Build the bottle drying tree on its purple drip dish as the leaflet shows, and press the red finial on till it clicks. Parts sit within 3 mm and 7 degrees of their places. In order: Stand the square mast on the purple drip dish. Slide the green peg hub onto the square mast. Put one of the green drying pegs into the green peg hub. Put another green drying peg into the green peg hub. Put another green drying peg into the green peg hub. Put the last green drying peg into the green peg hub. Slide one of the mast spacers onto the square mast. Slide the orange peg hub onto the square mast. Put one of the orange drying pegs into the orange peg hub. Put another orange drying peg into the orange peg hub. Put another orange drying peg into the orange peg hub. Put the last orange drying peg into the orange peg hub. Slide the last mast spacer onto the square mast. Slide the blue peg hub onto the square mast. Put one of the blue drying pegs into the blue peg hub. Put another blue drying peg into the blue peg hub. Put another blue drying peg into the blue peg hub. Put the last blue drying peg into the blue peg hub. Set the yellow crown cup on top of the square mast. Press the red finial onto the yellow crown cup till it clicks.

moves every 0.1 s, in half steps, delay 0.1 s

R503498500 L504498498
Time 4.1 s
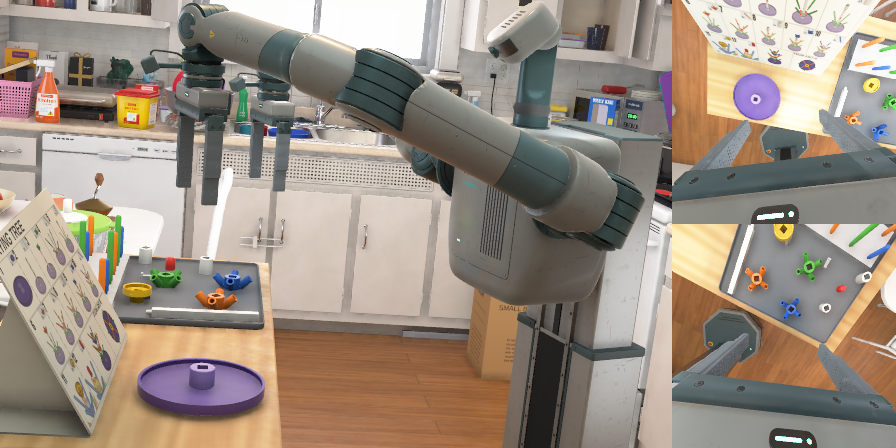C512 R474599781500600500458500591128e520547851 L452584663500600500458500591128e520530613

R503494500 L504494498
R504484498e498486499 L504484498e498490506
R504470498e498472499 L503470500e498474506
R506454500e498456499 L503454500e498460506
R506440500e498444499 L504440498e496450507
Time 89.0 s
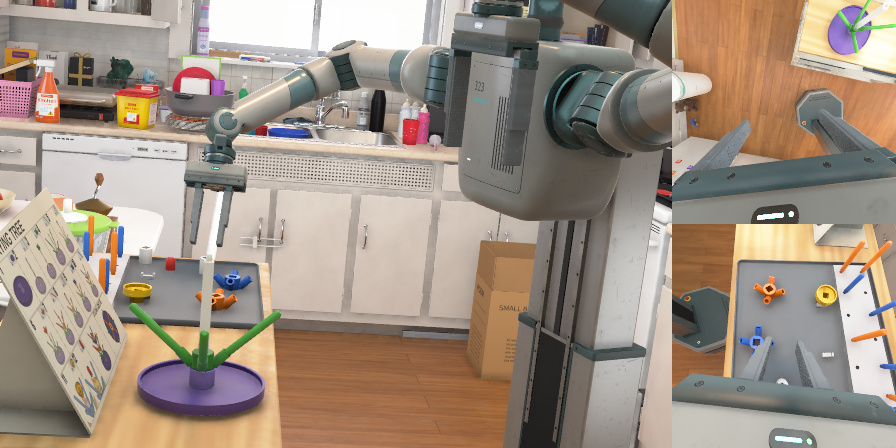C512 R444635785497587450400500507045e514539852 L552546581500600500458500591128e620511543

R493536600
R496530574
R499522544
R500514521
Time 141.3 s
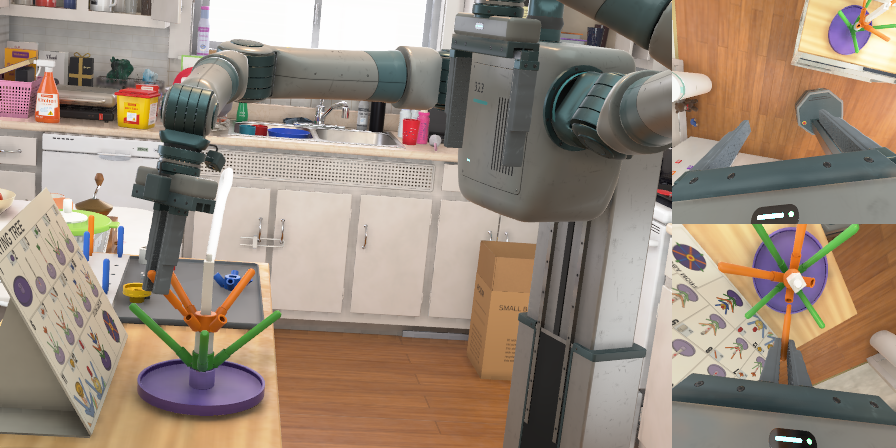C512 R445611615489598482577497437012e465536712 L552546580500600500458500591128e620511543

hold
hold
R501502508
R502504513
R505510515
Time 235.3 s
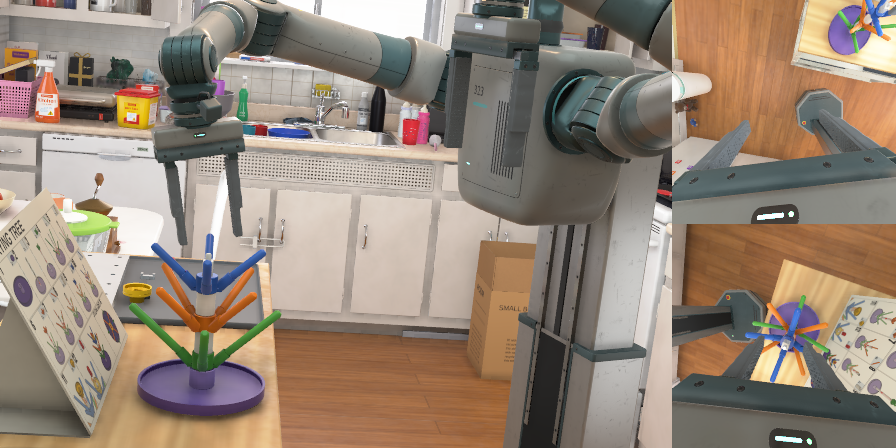C512 R462593635517598503405518473072e467514714 L552546580500600500458500591128e620511543

R476510646496530505500e465482655
R466522643495538506500e474492655
R457532638493542508500e482500649
R451540635493542508500e488508644
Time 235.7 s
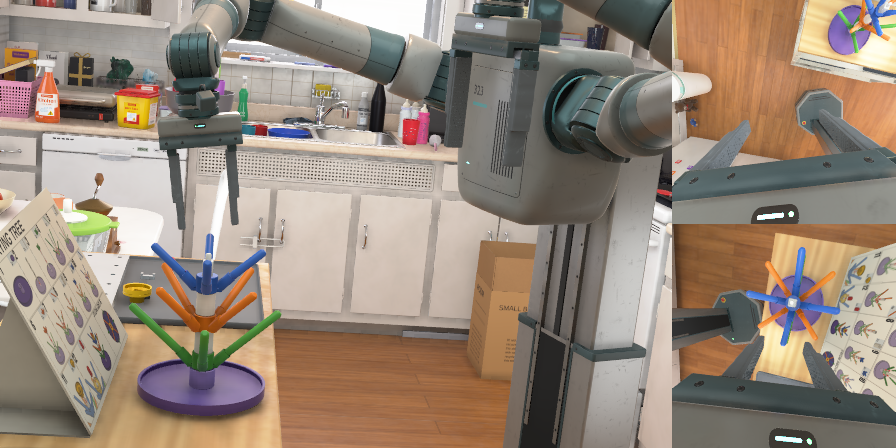C512 R457595658514599497402514489072e460510740 L552546581500600500458500591128e621511543

R445544633493542508500e495516636
R442548630495542509500e502520632
R441552629494544510500e507524626
R440554626494544510500e512526620
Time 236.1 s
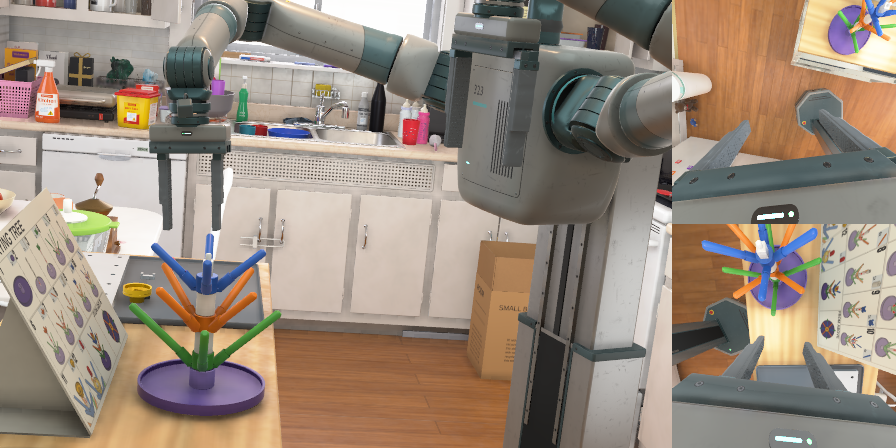C512 R448603680508599491401509513072e459511764 L552546581500600500458500591128e621511543

R440558626494544510500e518530619
R440560626494542510500e522534612
R439562625494542510500e524538603
R440564623494542510500e526540597
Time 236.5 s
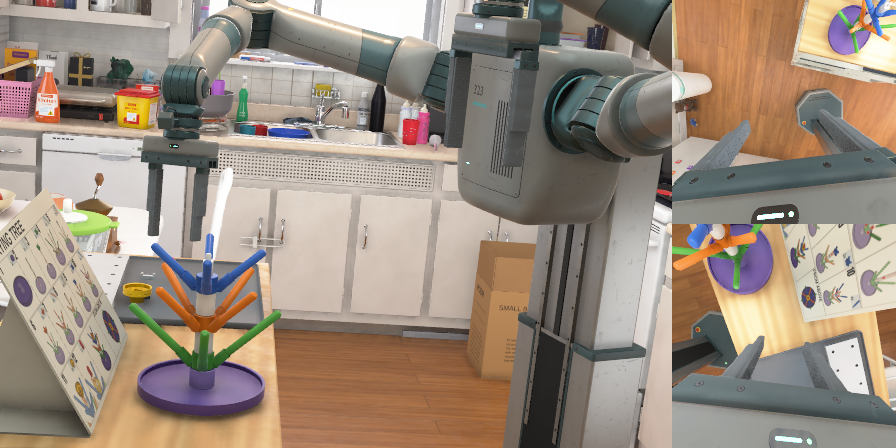C512 R438612700499599486407504537072e461516784 L552546581500600500458500591128e621512543

R440568620494544510500
R441570619494544510500e532562591
R443574617494544510500
R441576616494542510500
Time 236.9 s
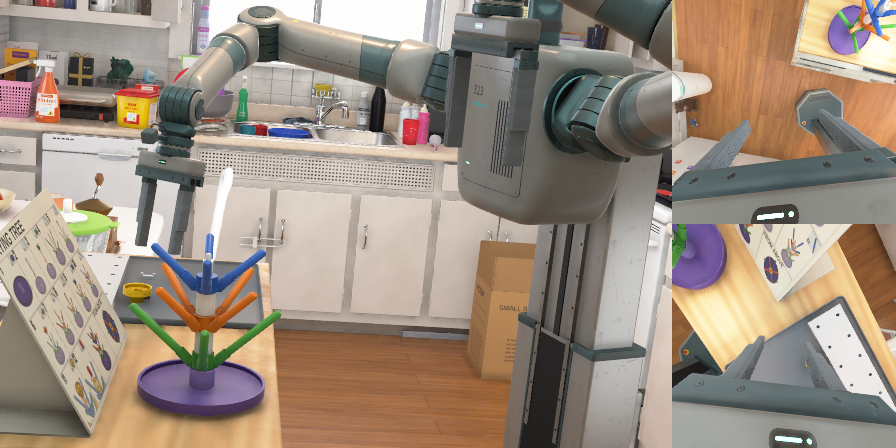C512 R426625722489598483421501561072e468526804 L552546581500600500458500591128e621512543

R445574611494536510500
R450570603495530509500
R463558582498520506500
R473546561
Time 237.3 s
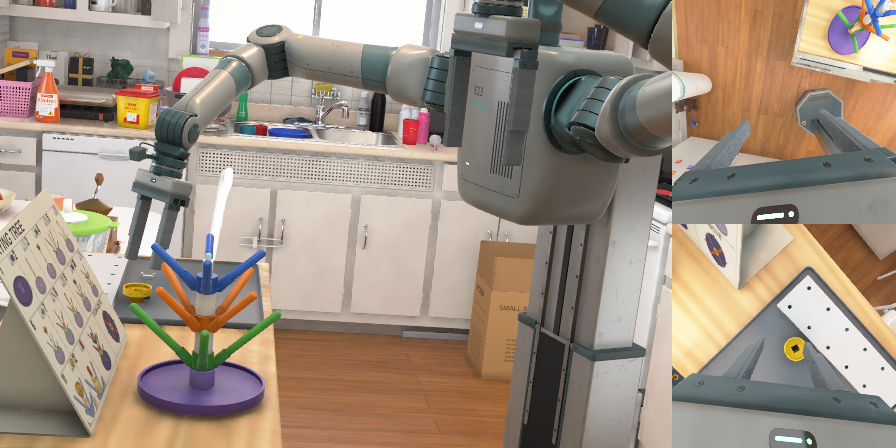C512 R418636737482597483432500573072e472532812 L552546581500600500458500591128e621512543

R484532537
R493520517499502502500
hold
hold
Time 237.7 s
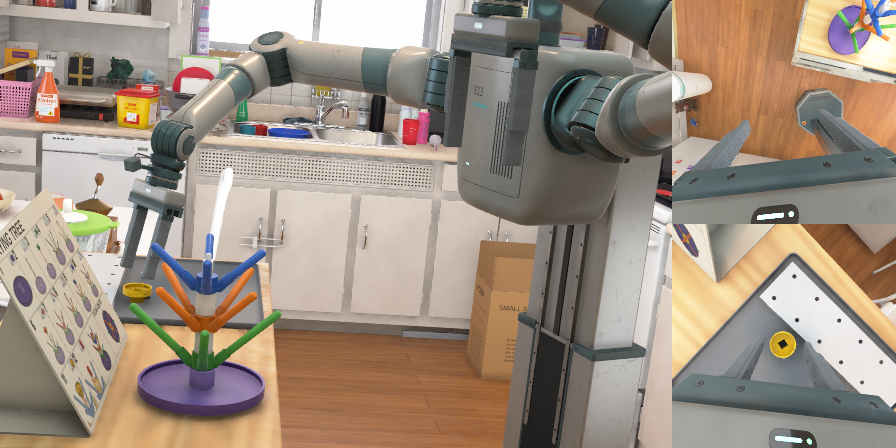C512 R415642743481597483435500576072e473536815 L552546581500600500458500591128e620512543

hold
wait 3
R503498497
hold
R503498497
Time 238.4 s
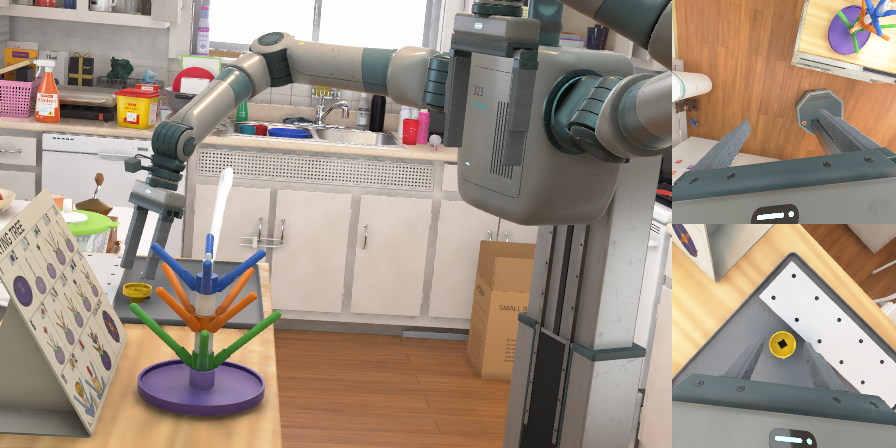C512 R415642743480596483435500576072e473536815 L552546581500600500458500591128e620512543

hold
hold
hold
R503522500e489504485
R504544501
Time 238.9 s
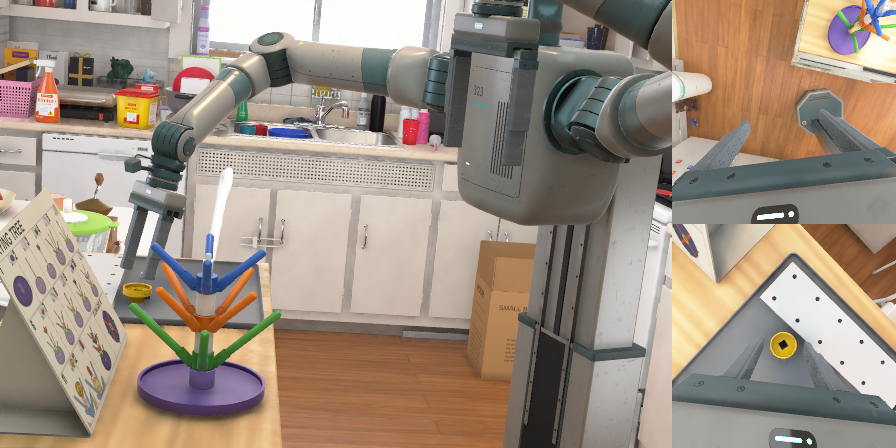C512 R415643743480596483435500576072e473536815 L552546581500600500458500591128e620512543

R504560501503500500500
R503556500
R503538503e492528485
Le494506498
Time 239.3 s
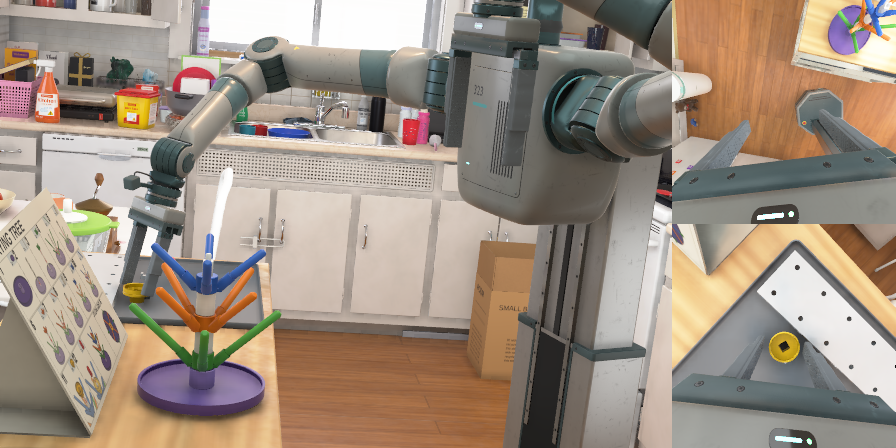C512 R416652743481597484435500576072e471540811 L552546581500600500458500591128e621511543

hold
R503500503499500502460
R501496498499500502460
R501496498500500500460
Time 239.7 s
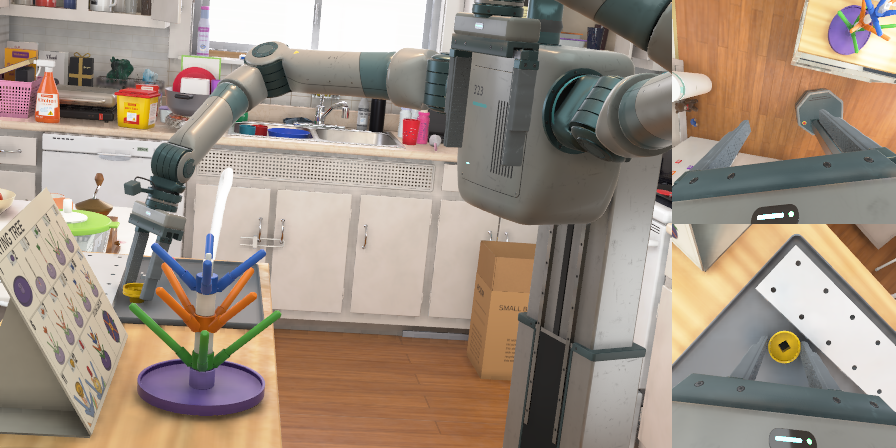C512 R416653743480597484435499576055e471542812 L552546581500600500458500591128e620512543

R501498498500500500490
R502498501500500500490
R502498501500500500490
hold
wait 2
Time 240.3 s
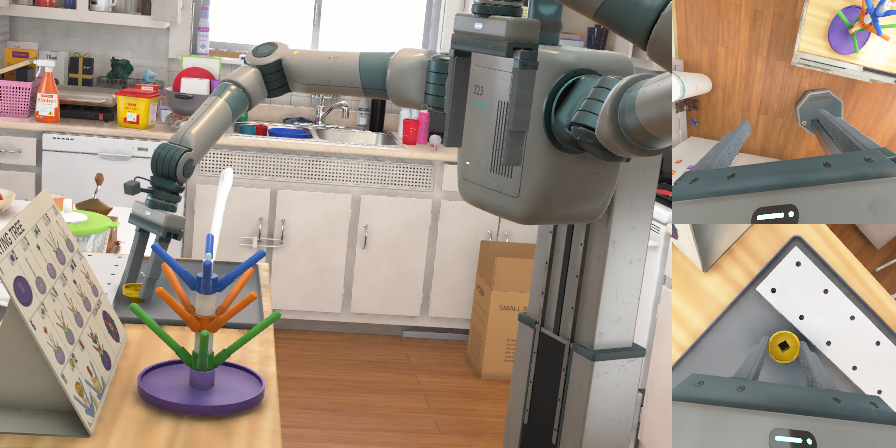C512 R416653743480597484435500576055e471542812 L552546581500600500458500591128e620512543

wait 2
R502482501
R504468498
R508456485e497476497
R513452467
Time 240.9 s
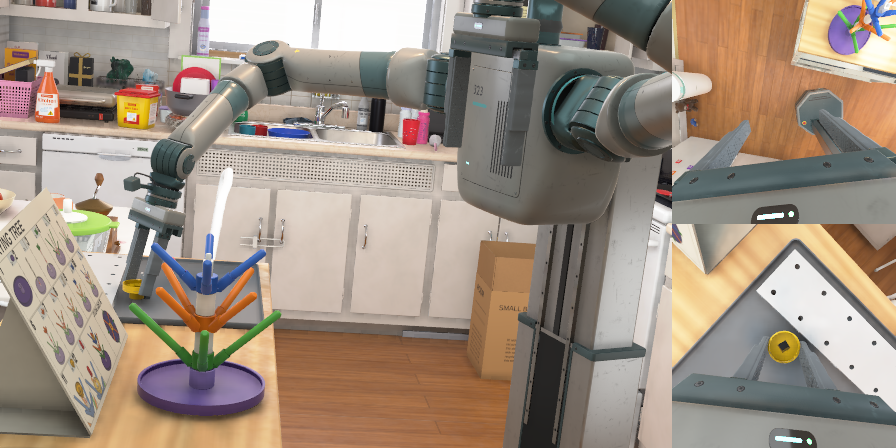C512 R416649742480597484435500576055e472540813 L552546581500600500458500591128e620512543

R521442436500496500500
R529430409500494500500
R534420389500492500500
R537418381500490500500e467460437
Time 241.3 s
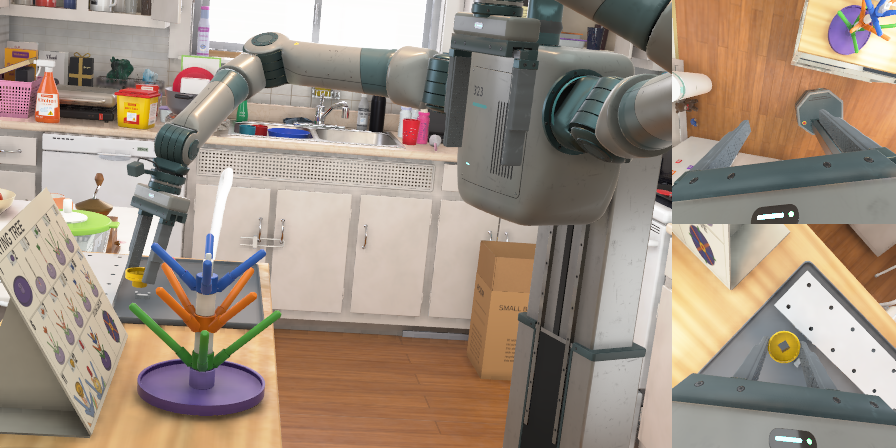C512 R419640732480597483433500575055e470537810 L552546581500600500458500591128e620512543

R537418378498490499500
R537418378498488499500
R539420377498490499500
R539420377498488499500e469460411
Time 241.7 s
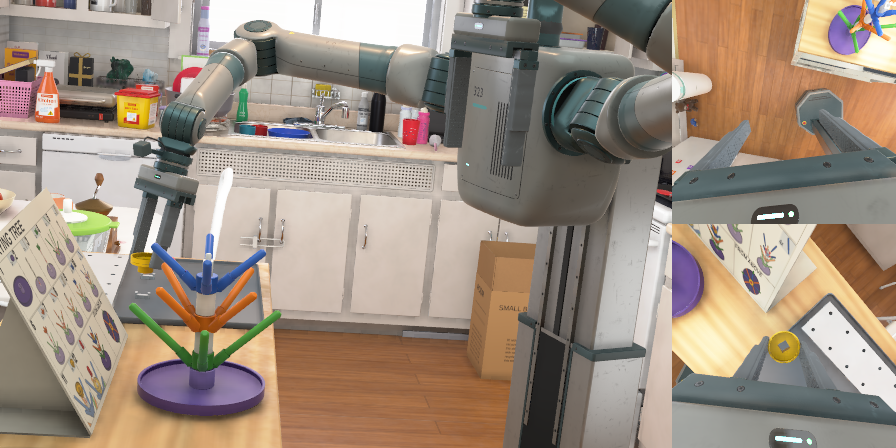C512 R424627712482597482429500571055e465530800 L552546581500600500458500591128e620513543

R540424375500490500500e471456406
R537424373500488500500e473456400
R538428371498488499500e477460395
R537430370498488499500
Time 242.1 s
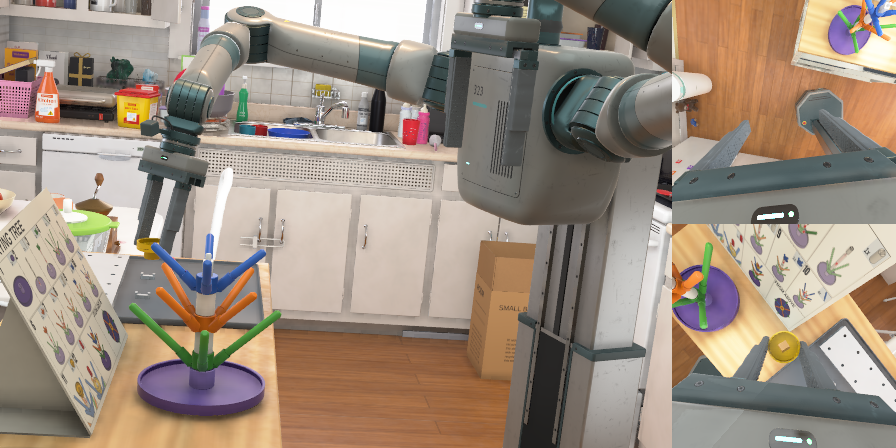C512 R431615691483597481425500566055e460523785 L552546581500600500458500591128e620512543

R538434371498490499500
R541436371497490500500
R547438371499490502500e495470384
R554442372499488502500e501468384
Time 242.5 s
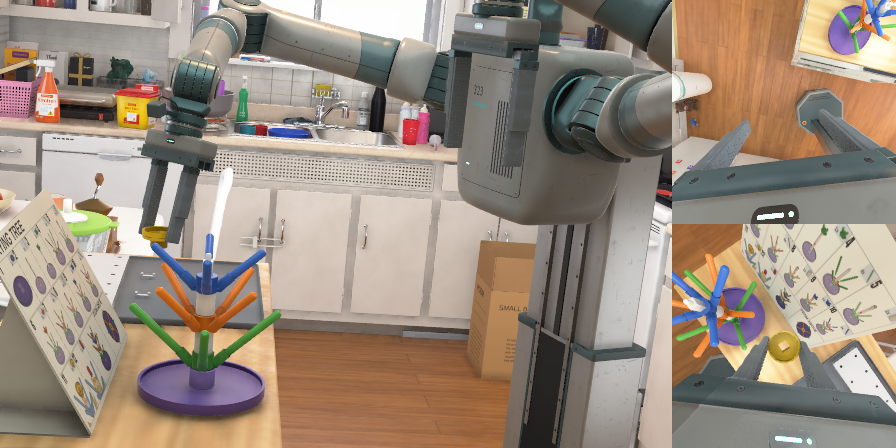C512 R437604669485597479421501561055e458518768 L552546581500600500458500591128e620512543

R568448376499490502500e505472385
R579454383497490500500e510476389
R587464395e513480397
R587472409498496499500e516480405
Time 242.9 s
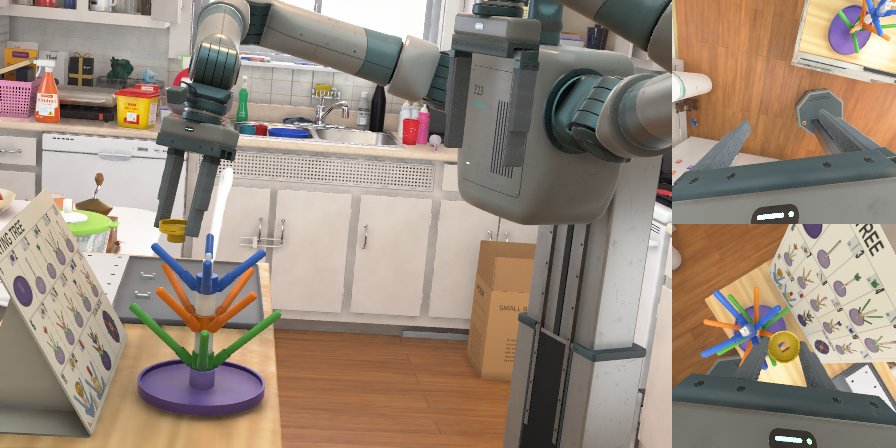C512 R448596649486597478418501557055e459512749 L552546580500600500458500591128e620512543

R576482431
R558492452
R535500472
R518504489
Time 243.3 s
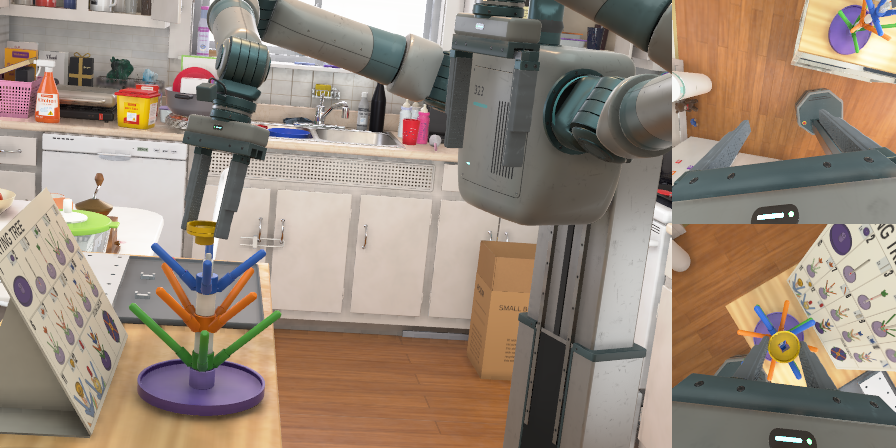C512 R460594637486597478417501556055e461509736 L552546580500600500458500591128e620512543

R507504498
hold
hold
hold
hold
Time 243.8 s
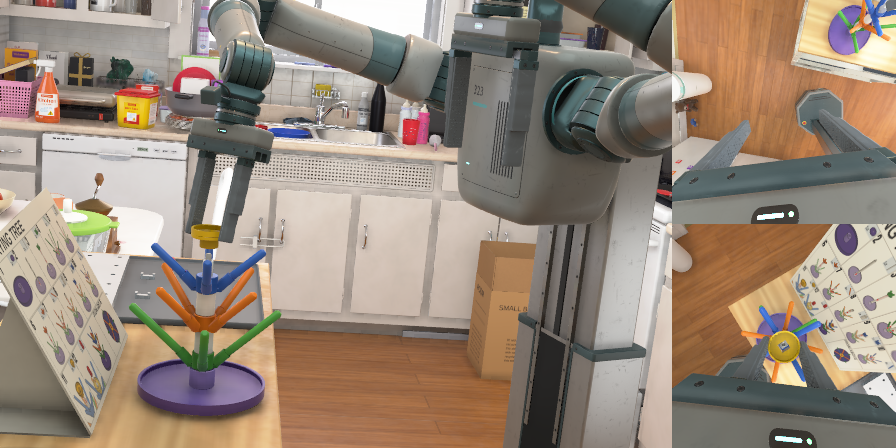C512 R461594636486597478417501556055e461510734 L552546581500600500458500591128e620512543

hold
R500498506
hold
hold
hold
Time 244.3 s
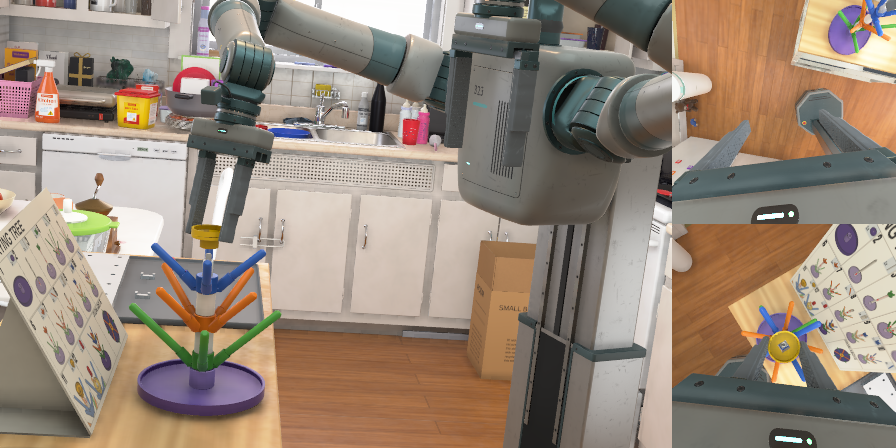C512 R461594636486597478417501556055e461510734 L552546580500600500458500591128e620512543

hold
R499504504
R499512504503500500500
R500520506
R502522504
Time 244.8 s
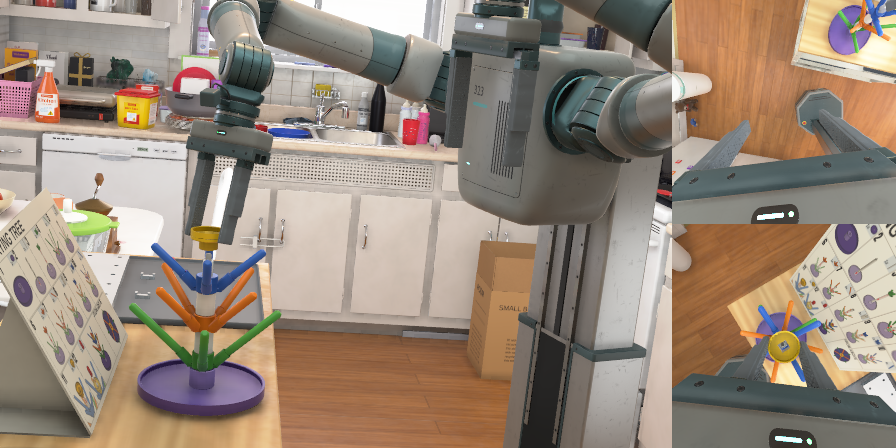C512 R460596636487597478417501556055e461510734 L552546580500600500458500591128e620512543

R502524504
R503524503
R503526503
R503528503
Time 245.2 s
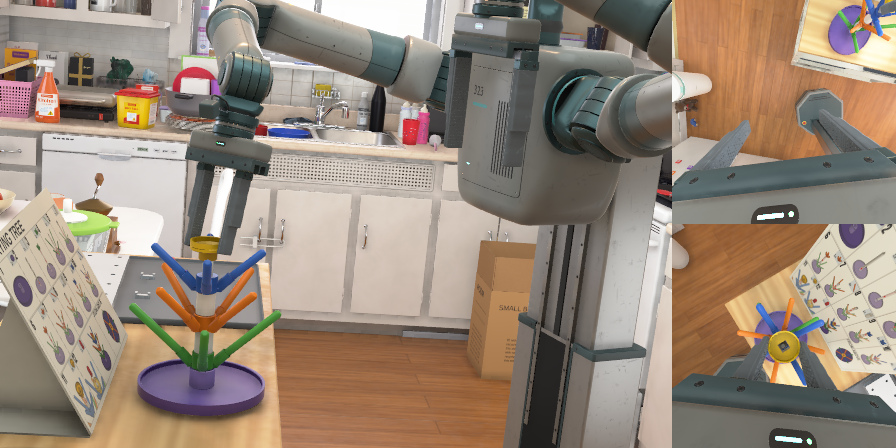C512 R461600636487597479417501556055e461513733 L552546580500600500458500591128e620512543

R502530501
R502528501e499516489
R502520501
R503510503
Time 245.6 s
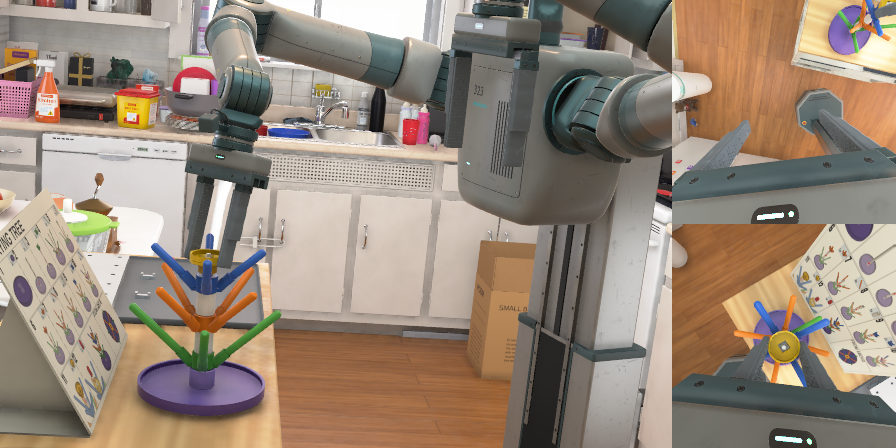C512 R461605636487597479417501556055e460516732 L552546580500600500458500591128e620512543

hold
hold
hold
hold
R502500504500500500515
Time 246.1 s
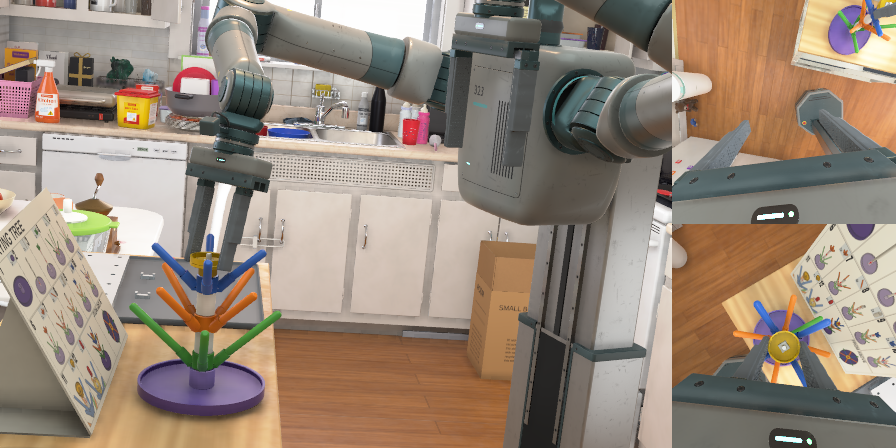C512 R461606636486597479417500556055e461515732 L552546581500600500458500591128e620512543

hold
hold
hold
R500498503
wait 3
R506476508
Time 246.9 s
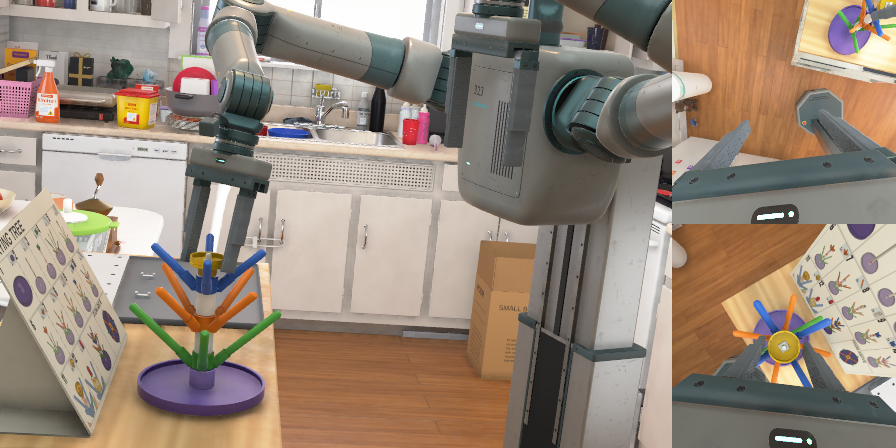C512 R461606636486597479417500556070e460516731 L552546581500600500458500591128e620512543

R509452514
R508436521
R506436529500500500468
R498446557500498500500e499468550
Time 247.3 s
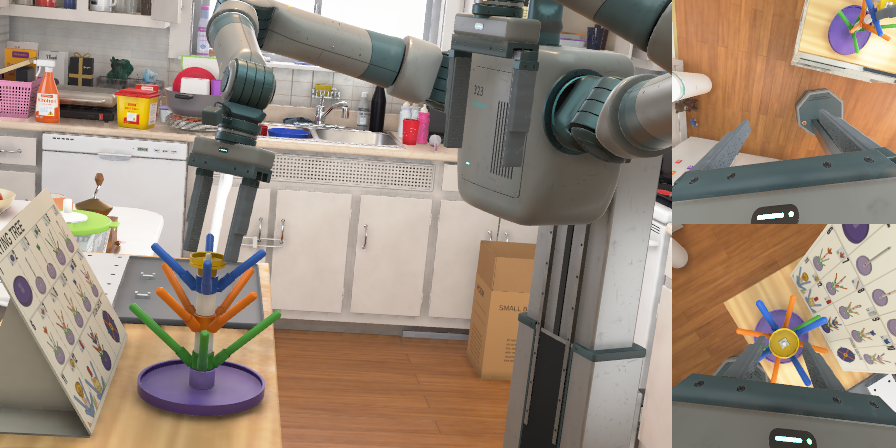C512 R461600637486597479417500556070e461512734 L552546580500600500458500591128e620512543

R486456589500494500500e496470584
R477470618501488498500
R471480637503482500500
R467492644503476500500
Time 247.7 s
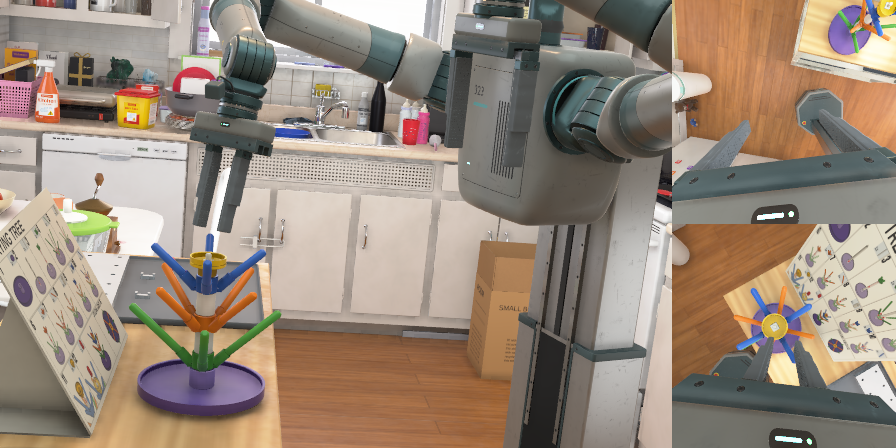C512 R460593649486597478416500554038e460507746 L552546580500600500458500591128e620512543

R466498645503472500500
R466504643504468498500e509522638
R466510643506468500500e518520635
R466516643506468500500
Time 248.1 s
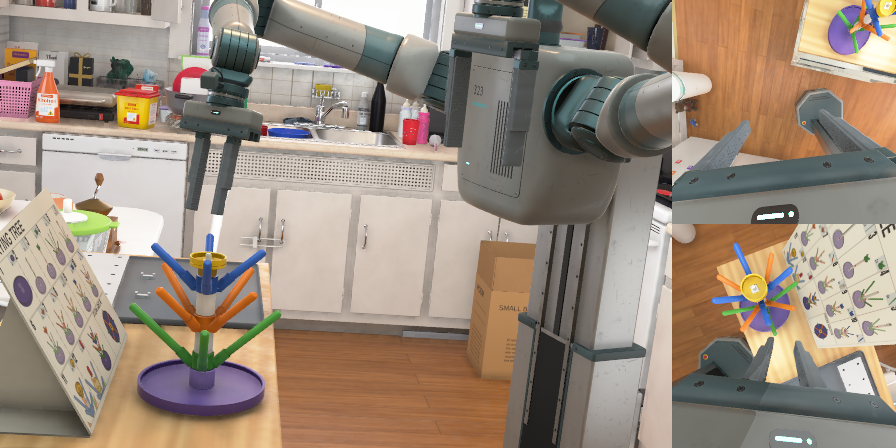C512 R454592672490597478408500540038e460510771 L552546581500600500458500591128e620512543

R466522643504468501500
R466528643504468501500
R464534641504468501500e537538615
R464538638506468500500e540536604
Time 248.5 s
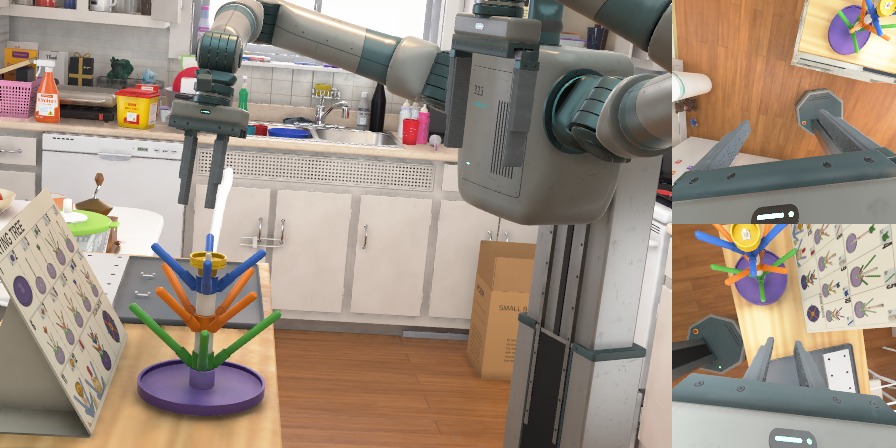C512 R448595695494597478403499523038e464515793 L552546581500600500458500591128e620512543

R464542638506468500500e542536595
R464544636506468500500e543538588
R465548637504468501500e544540581
R467548635503468500500e546538578
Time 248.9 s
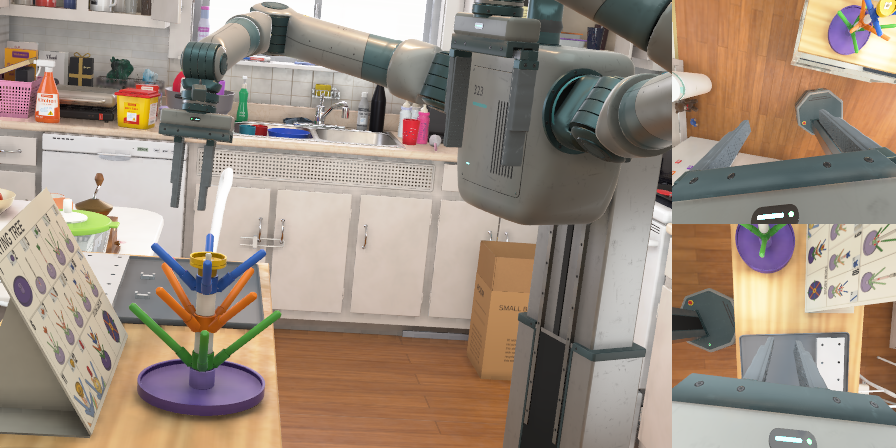C512 R441602717498598480400498504038e471521810 L552546581500600500458500591128e620512543

R468548637503468500500
R468548637504468501500
R468548637504468501500
R471548637504468501500
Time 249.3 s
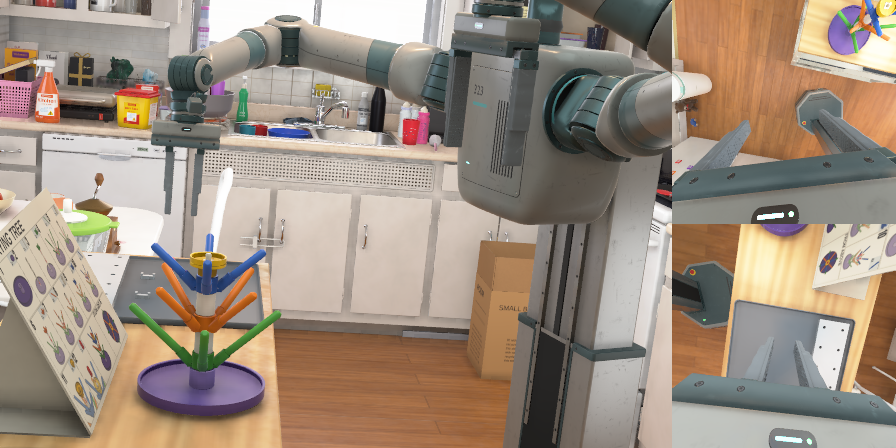C512 R435610740501598481401499486038e479527823 L552546581500600500458500591128e620512543

R474546636504468501500e538524544
R475546638504468501500e537520540
R477544639504468501500e533514532
R478546640504468501500
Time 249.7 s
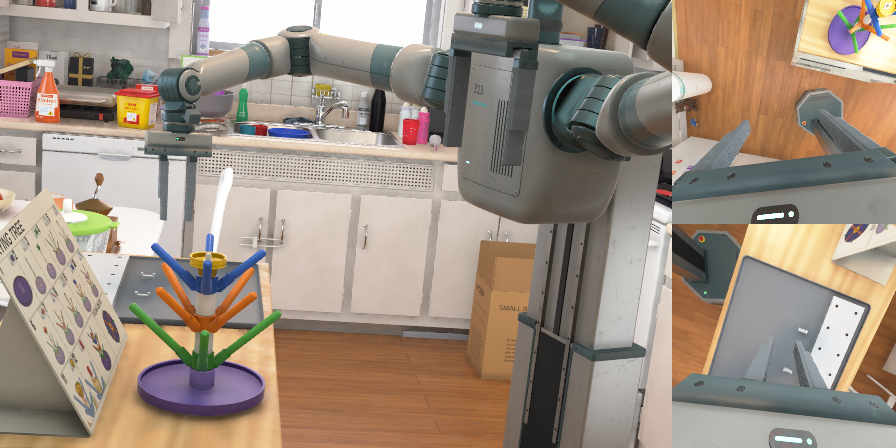C512 R430618762504599483405499468038e487532831 L552546581500600500458500591128e620512543

R477544639504468501500
R479548636504470501500
R481554635504474501500
R483562623503480503500
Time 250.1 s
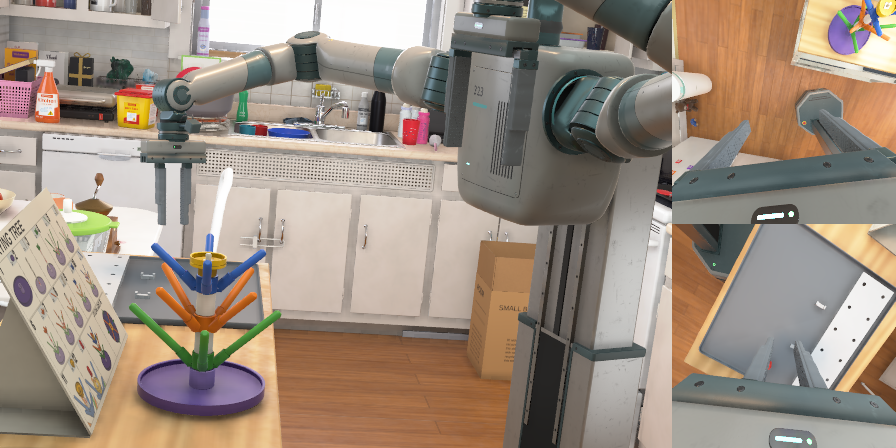C512 R426626785507599486413500451038e491535836 L552546581500600500458500591128e620512543

R484566606503486503500
R491564574
R493556547e488510489
R499540523
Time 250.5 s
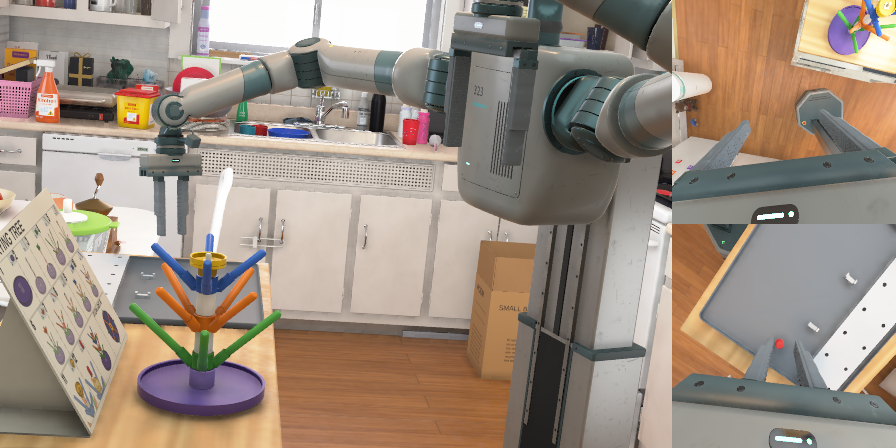C512 R423637803508599488418500443038e493539837 L552546581500600500458500591128e620512543

R501524508
hold
hold
hold
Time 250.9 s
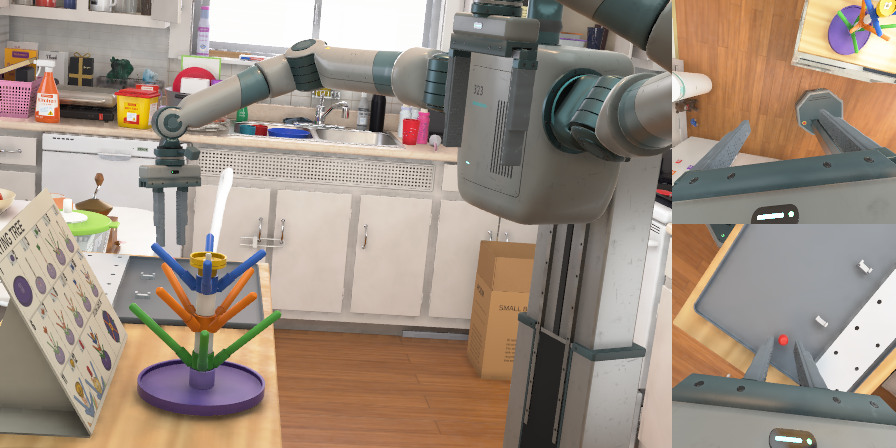C512 R423643806508599488418500443038e491540836 L552546581500600500458500591128e620512543

hold
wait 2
R501498498
R503498497
hold
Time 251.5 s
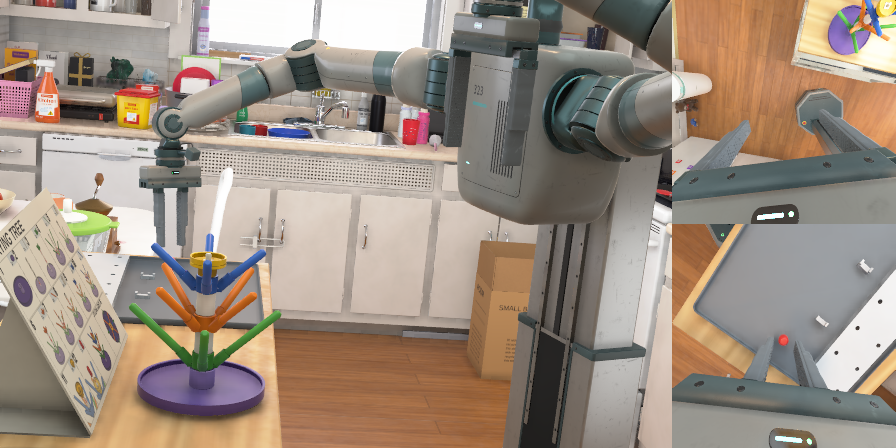C512 R423643806508599489418500443038e492540836 L552546581500600500458500591128e620512543

R503496497
hold
hold
R504520498
R504542498
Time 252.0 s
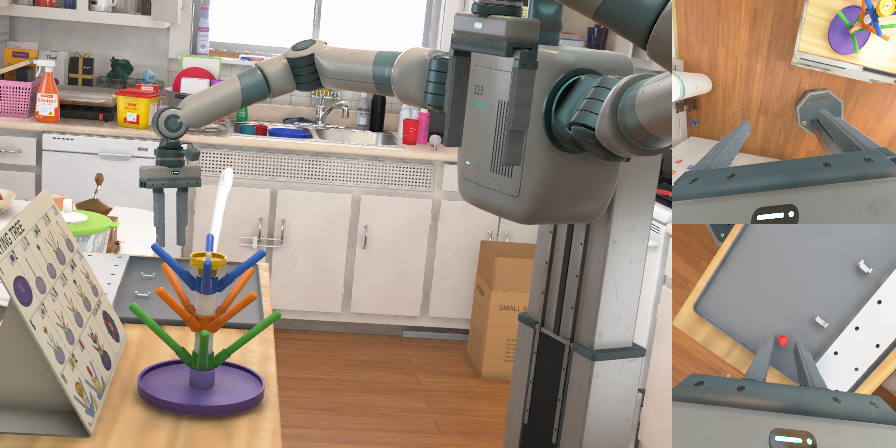C512 R423643805508599489418500443038e491540836 L552546581500600500458500591128e620512543

R504558498
R503554500
R504536498
R503516500
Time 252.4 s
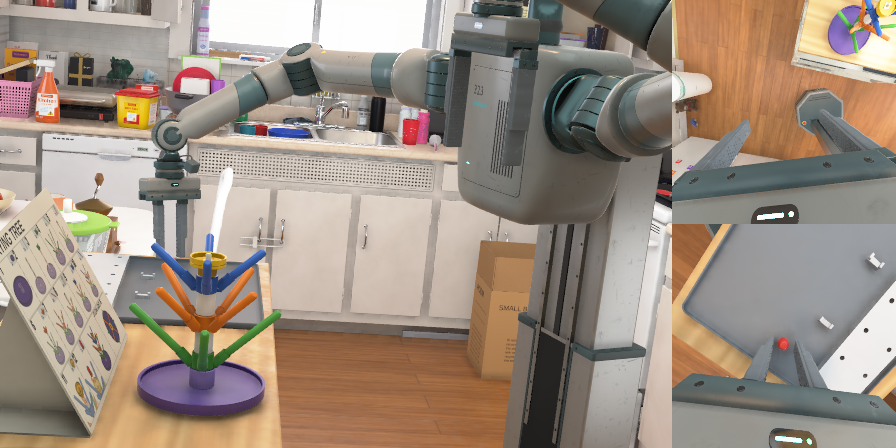C512 R423651805508599488418500443038e489542834 L552546581500600500458500591128e620512543

hold
R503498500500500500462
hold
hold
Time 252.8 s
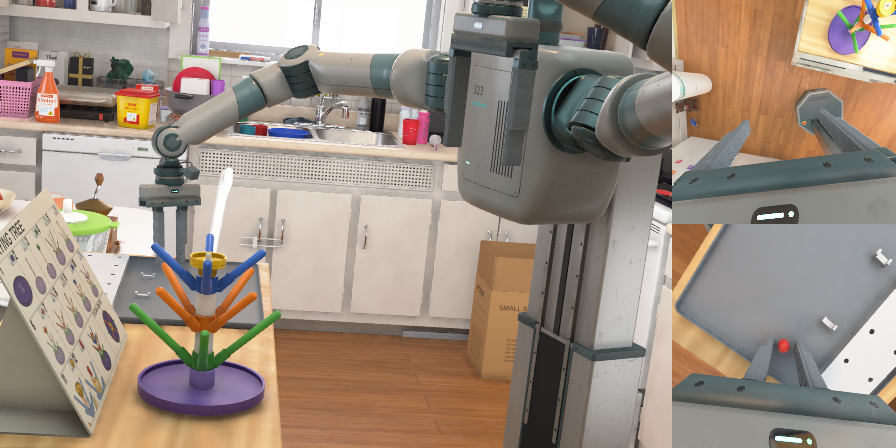C512 R423653805508599488418500443026e489543833 L552546581500600500458500591128e620512543

hold
hold
hold
R503482500
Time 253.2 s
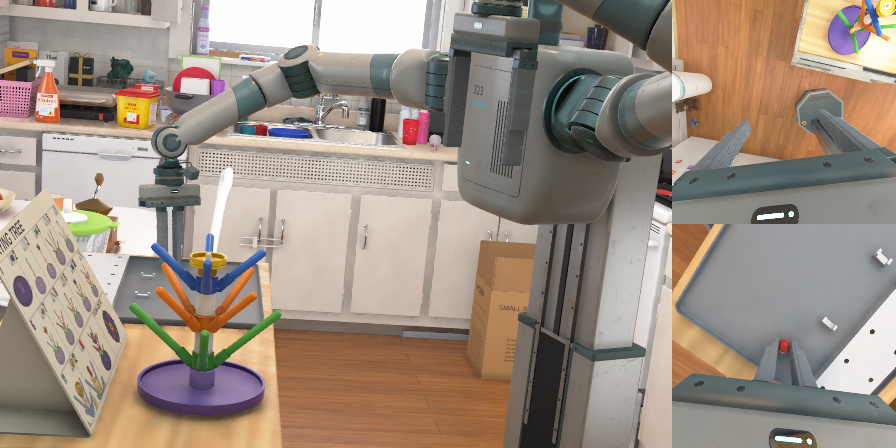C512 R423653805508599488418500443021e489543833 L552546581500600500458500591128e620512543

R503468497
R506456484
R510454464
R517446432500498500500e497476500
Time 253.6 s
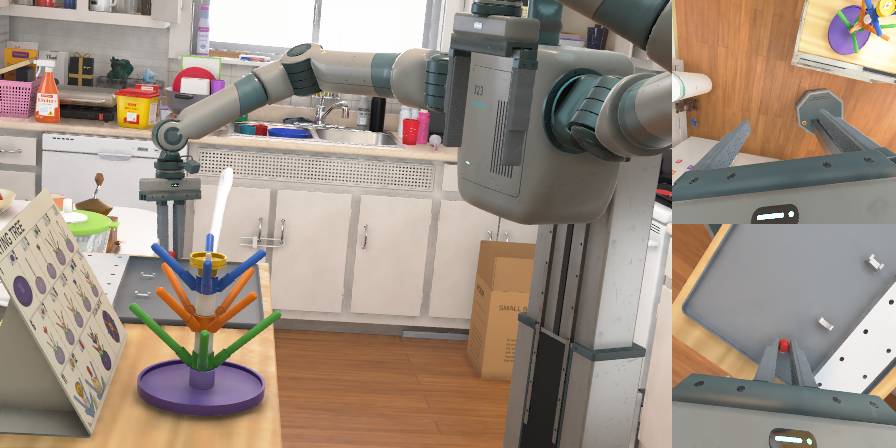C512 R423649804508599488418500443021e490542835 L552546581500600500458500591128e620512543

R521438406
R525430386500496500500
R530428378500494497500
R530428375498494499500
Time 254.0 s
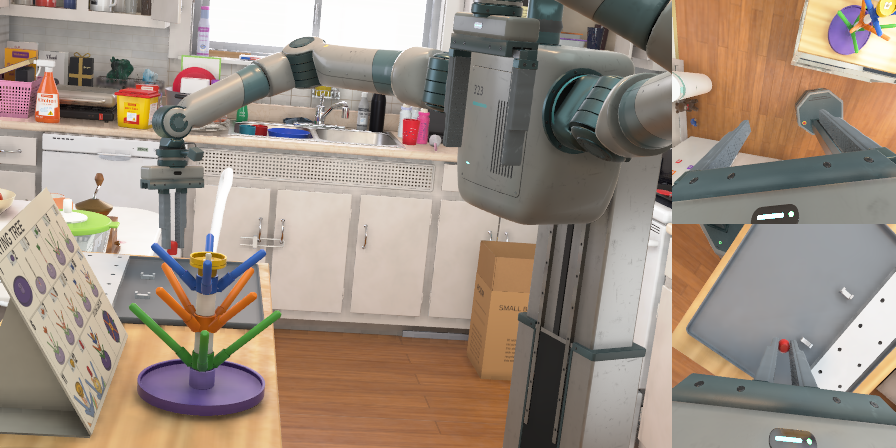C512 R426639789507599489418500442021e490538835 L552546581500600500458500591128e620512543

R530428375498494499500
R528430373498494499500e465474464
R527432372e457472455
R527434369498494499500e449468442
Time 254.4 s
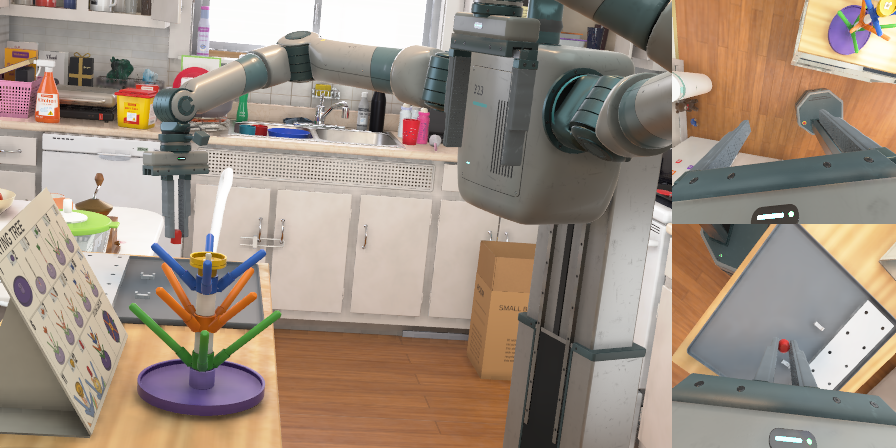C512 R431628768508599489421500439021e486535831 L552546581500600500458500591128e620512543

R524436369e449470440
R524438369498494499500e446468429
R520440368498494499500
R518442367
